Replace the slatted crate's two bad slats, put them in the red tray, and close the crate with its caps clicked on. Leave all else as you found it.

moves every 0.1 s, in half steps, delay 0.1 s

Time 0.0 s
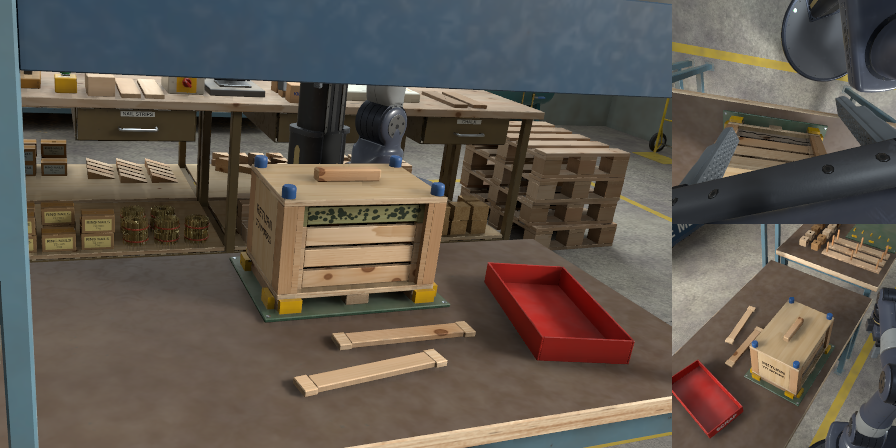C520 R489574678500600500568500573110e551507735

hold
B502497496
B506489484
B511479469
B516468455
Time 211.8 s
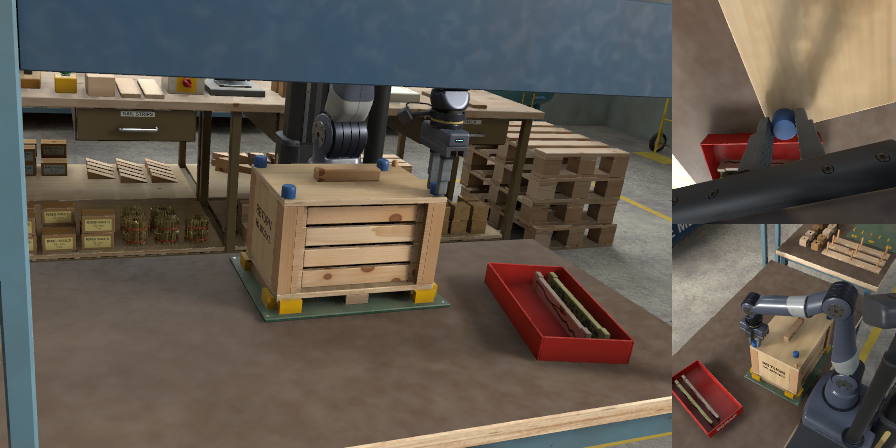C520 R564603591501600499465501594026e526510658

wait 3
R496516501
R496510501
R496504501
R496498501
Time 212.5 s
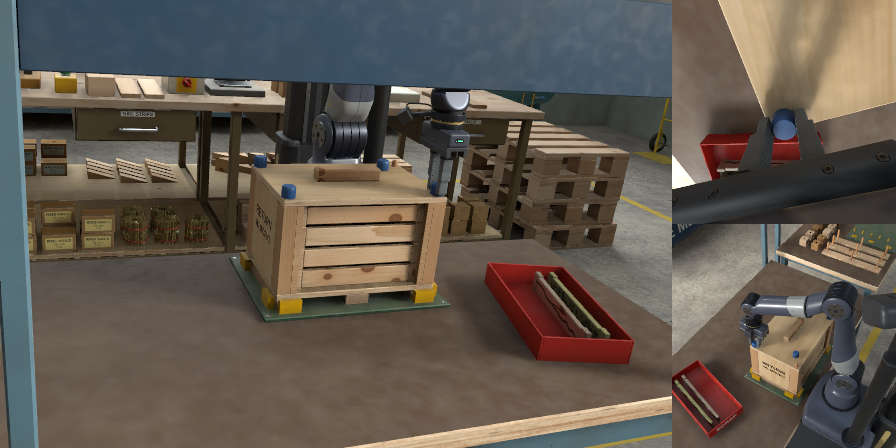C520 R565603591500600500465500594026e526510658

R496496501
hold
hold
R498498500500500500500
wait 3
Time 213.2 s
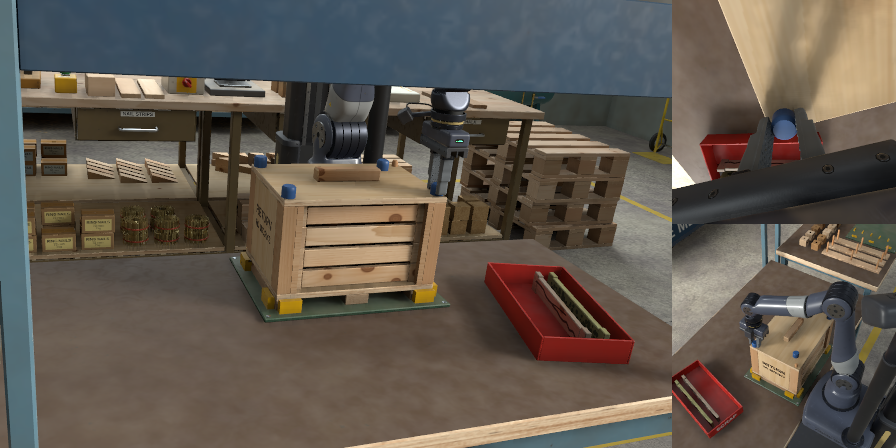C520 R565603591500600500465500594026e526510658

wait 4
R498500500500500500511
hold
hold
hold
R498496502500500500509
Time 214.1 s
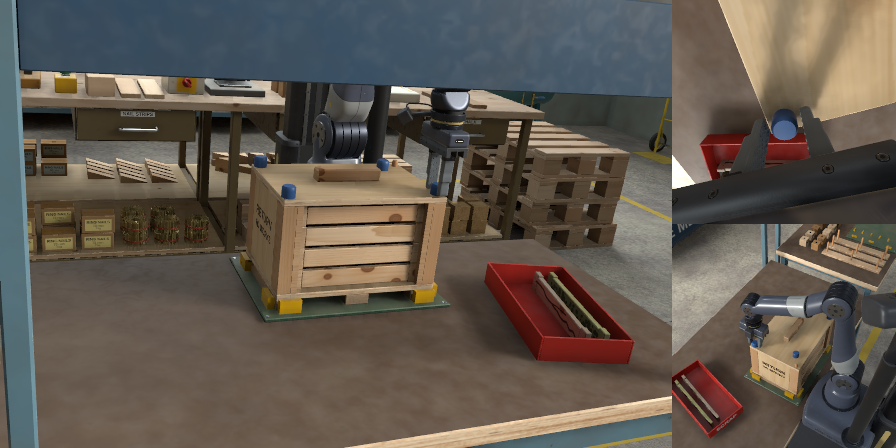C520 R564603591500600500465500594037e526510658

R496484503
R493472505
R486460518
R477454535
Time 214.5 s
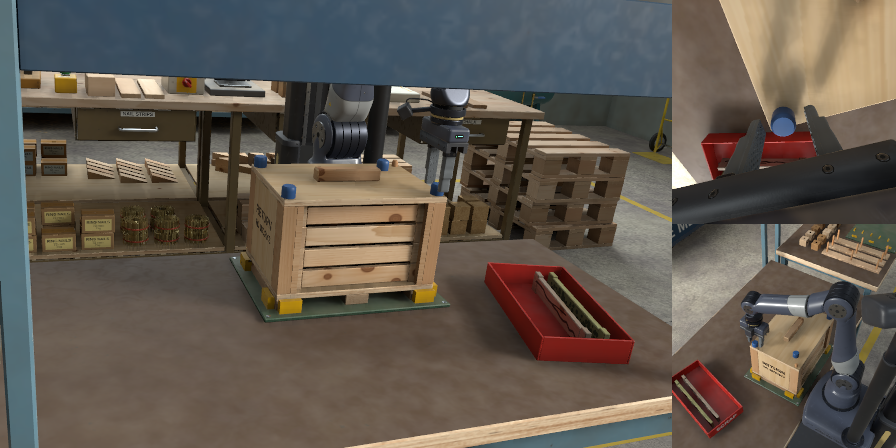C520 R564599592500600500465500594046e524509662

R463466557
R451482573
R448492580
R446494582
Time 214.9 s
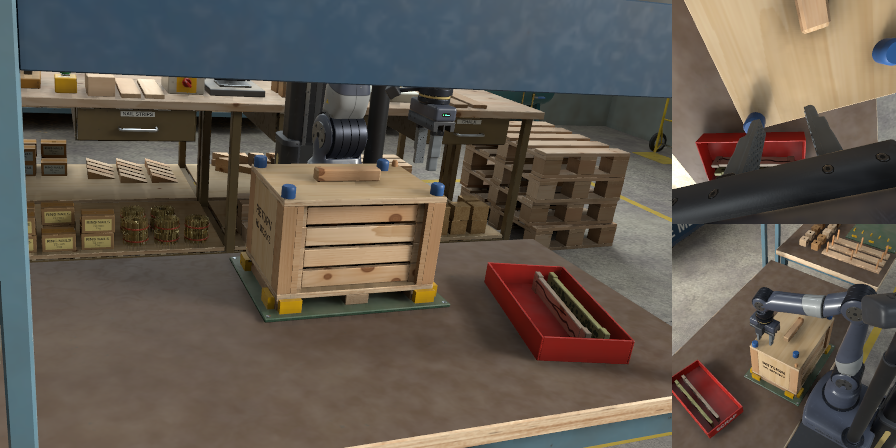C520 R555593605500600499465501594046e515507678

R446494582
R448494580
R452494575
R458494566
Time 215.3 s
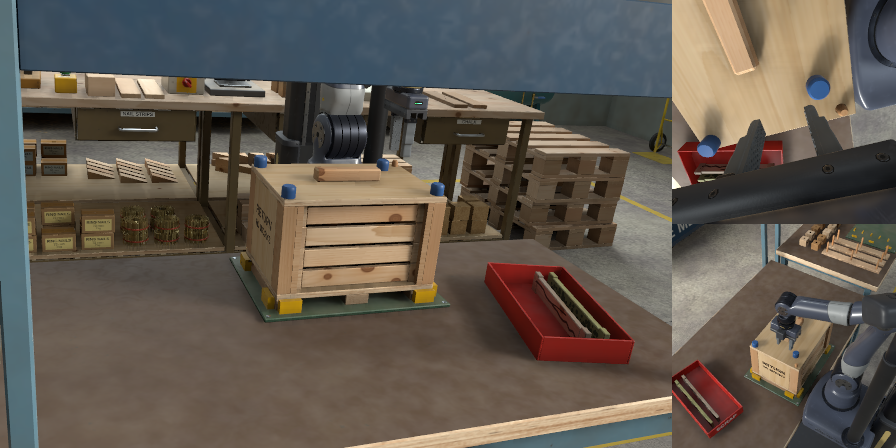C520 R544592622501600499465501594046e505509697

R470496548502500502500
R481498527
R491500509
hold
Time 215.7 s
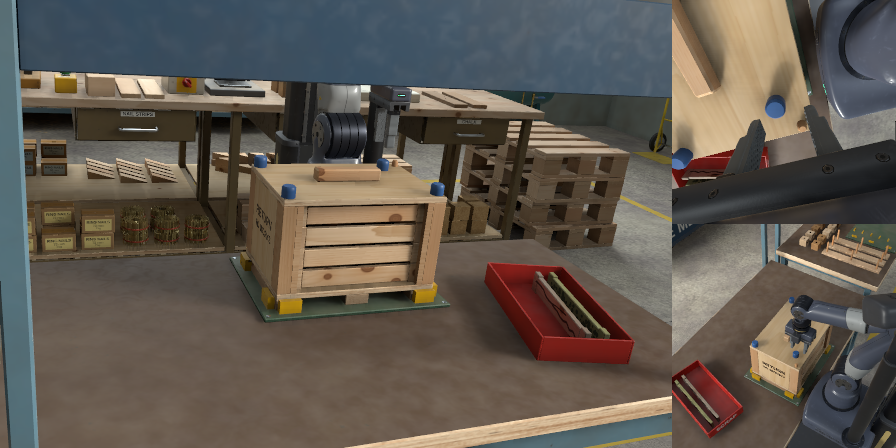C520 R538591631500600500465500594046e502512705

hold
hold
hold
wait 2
R503508492
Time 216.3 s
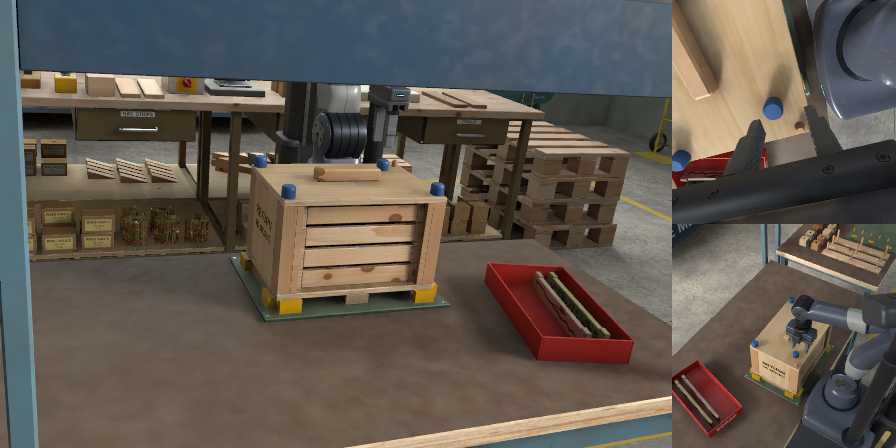C520 R538591631500600500465500594046e502512705

R506520483
R504538483
R502550488
R501546494
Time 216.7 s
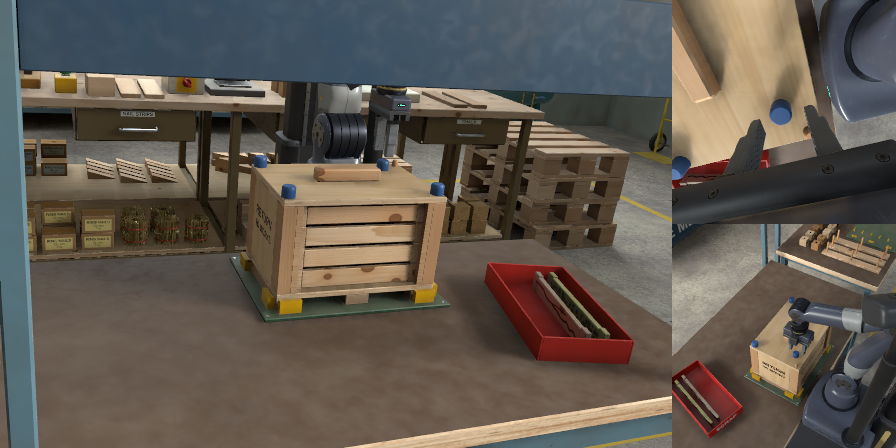C520 R539599628500600500465500594046e505510699

R499534496
R500516498
R500504500
hold
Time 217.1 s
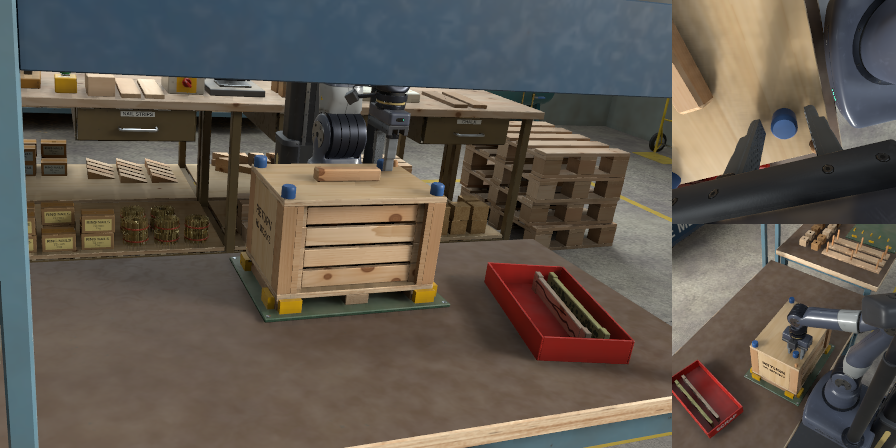C520 R539603628500600500465500594046e506509697

R498500500500500500468
hold
hold
hold
hold
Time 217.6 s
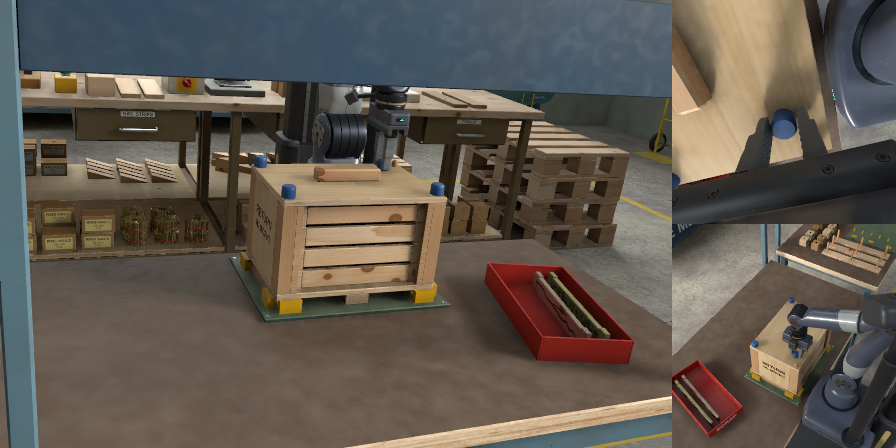C520 R539603628500600500465500594026e506509697

hold
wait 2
R500484500
R502470502
R510466515
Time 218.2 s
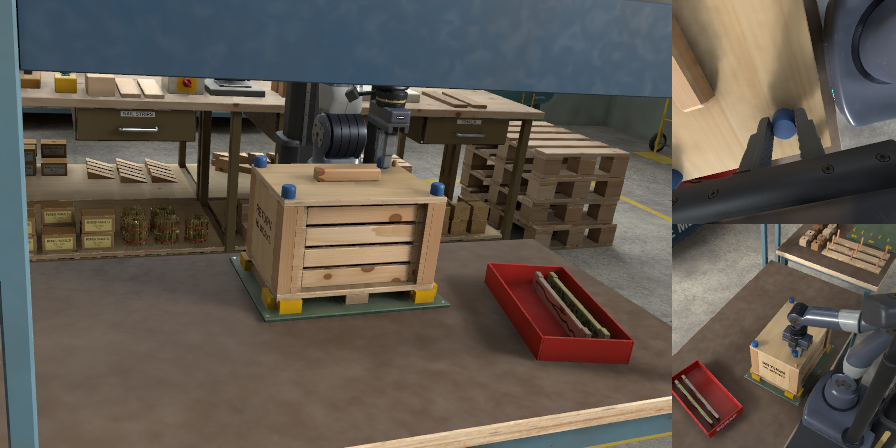C520 R539600628500600500465500594026e505510699

R522470529
R532484540
R534498544
R522512529
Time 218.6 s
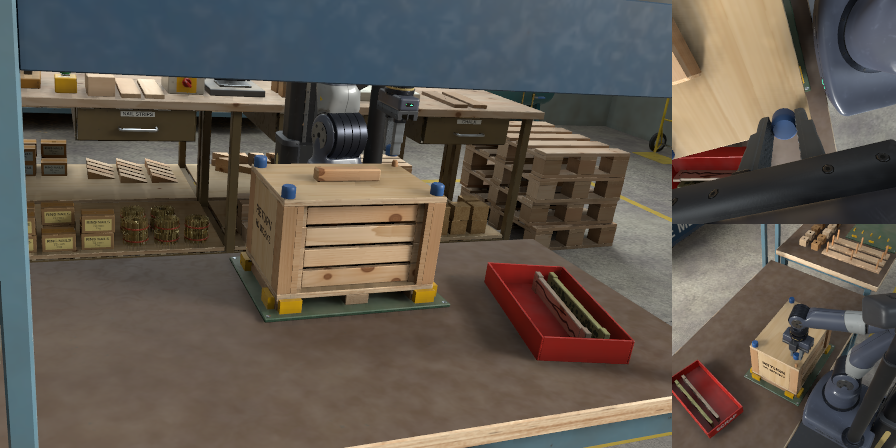C520 R545596636499600500465500594026e498511701

R510522513
R502524502
R500520500
R498512500
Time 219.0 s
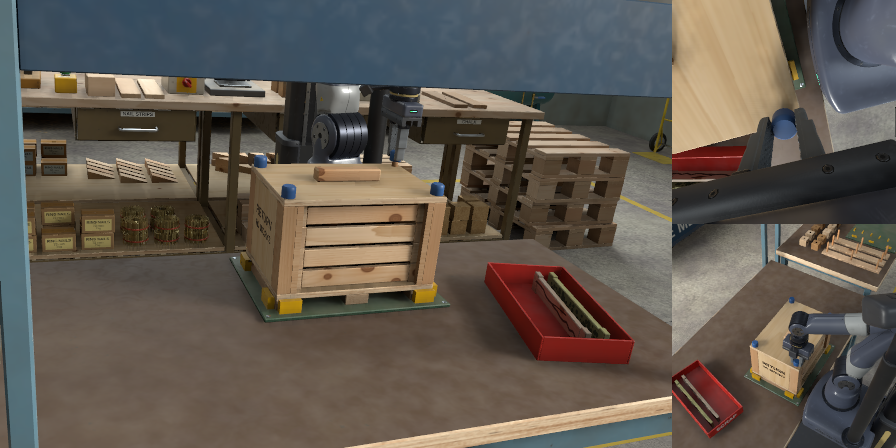C520 R547601638500600500465500594026e498511700

hold
hold
hold
R500508498
R500518498
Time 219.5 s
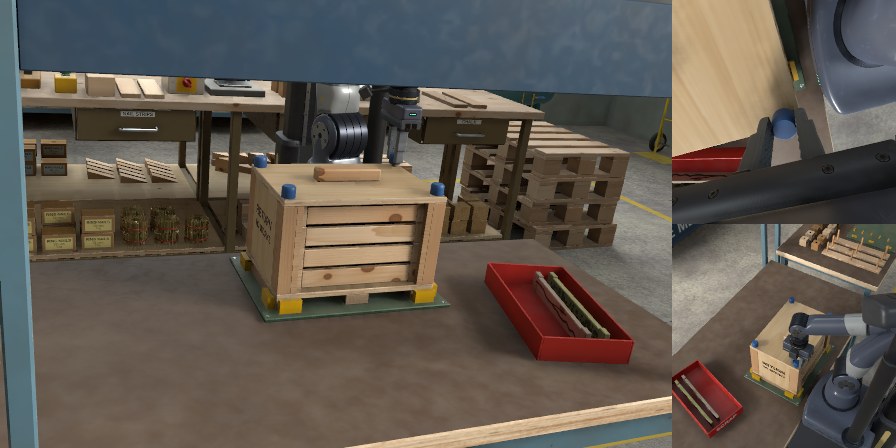C520 R547602638500600500465500594026e499511699

R500522498
R498522500
R498522500
hold
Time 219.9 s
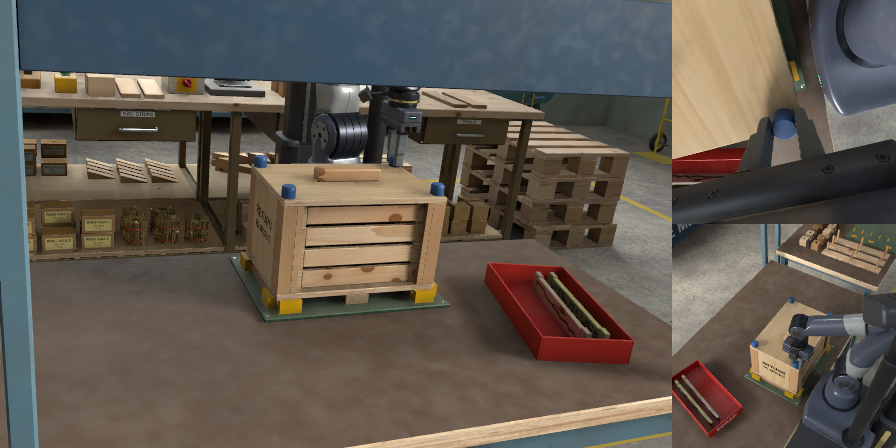C520 R547603638500600500465500594026e499511699

hold
R498522500
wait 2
R498516500
R498512500
R498506500
R498500500
hold
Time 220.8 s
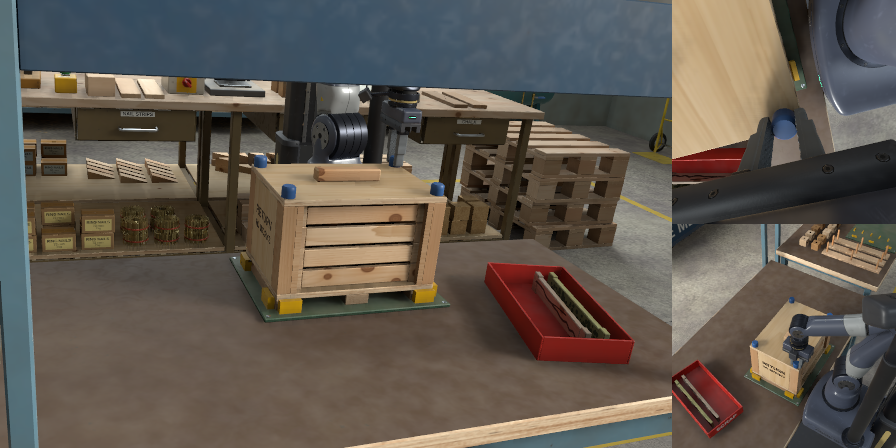C520 R547603638500600500465500594026e499511699

hold
R498500500500500500511
hold
hold
R500498498
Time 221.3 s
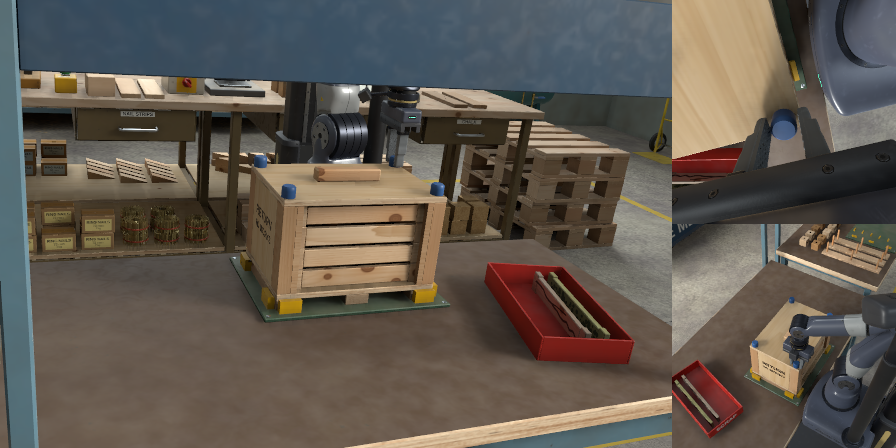C520 R546603638500600500465501594037e499511699

R500496498500500500540
R500484498500500500540
R498468500500500500540
R494440501500500500540
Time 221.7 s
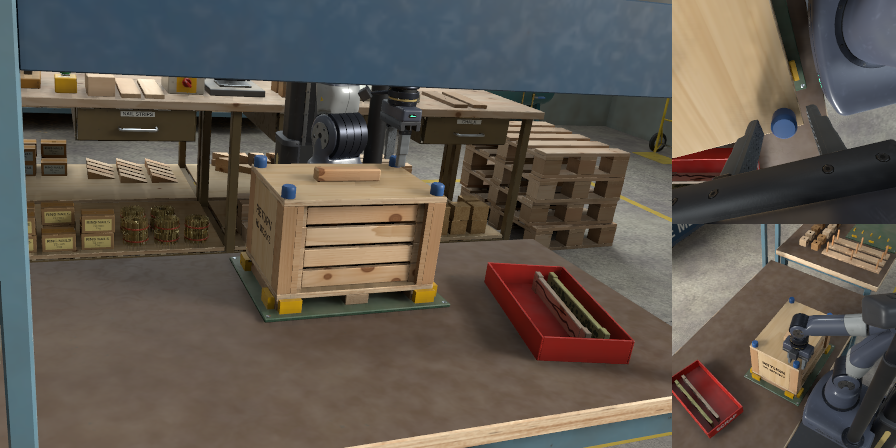C520 R547601638500600500465500594059e498511701

R488416502500500500540
R474410501502500500537
R462416501
R460434503
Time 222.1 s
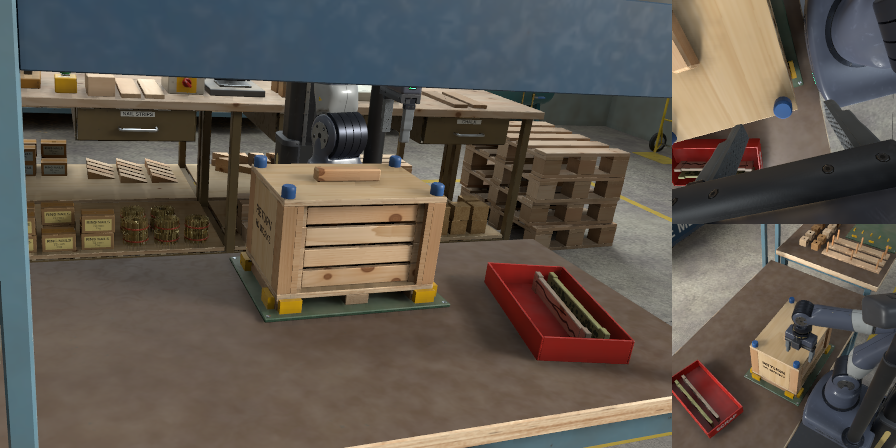C520 R543583638501600500465500594095e495514709

R462444505
R459446510
R454444516
R462454515
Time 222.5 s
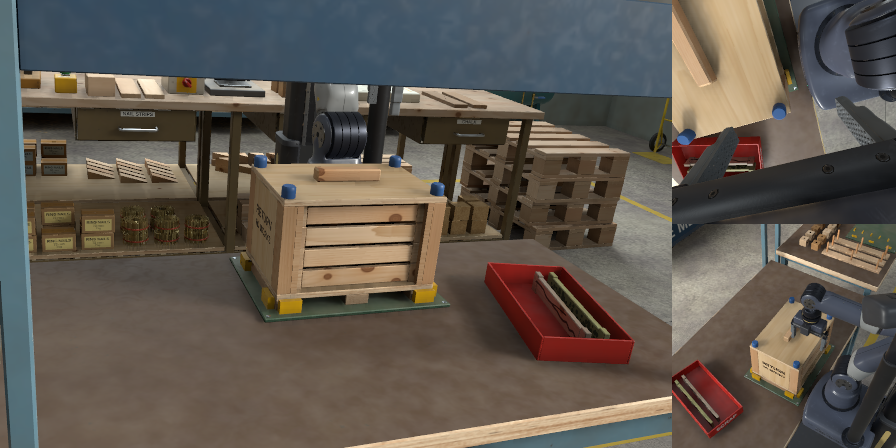C520 R534570640501600500465500594110e498518717

R475468509
R486484504
hold
hold
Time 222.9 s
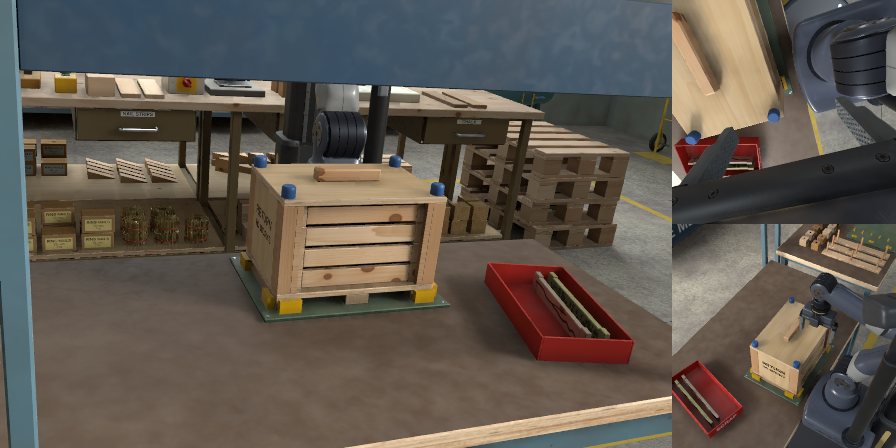C520 R529564642500600500465500594110e500519720

R500500498
hold
hold
hold
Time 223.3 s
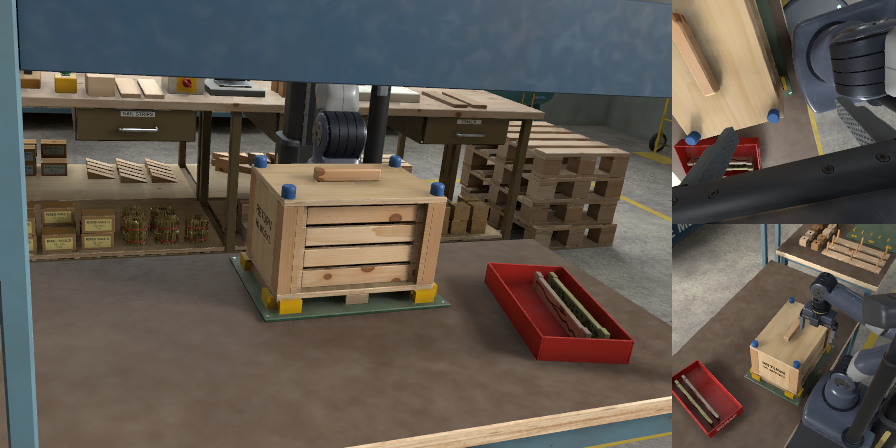C520 R529564642500600500465500594110e500518720

hold
hold
hold
hold
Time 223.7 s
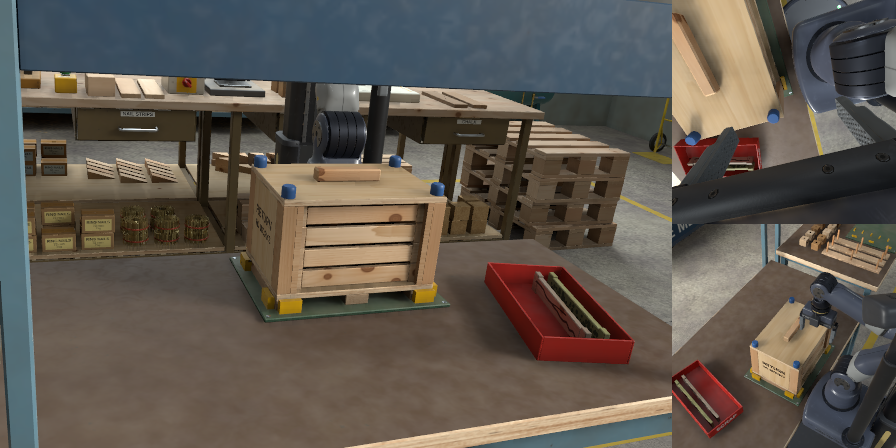C520 R529564642500600500465500594110e500518720

done
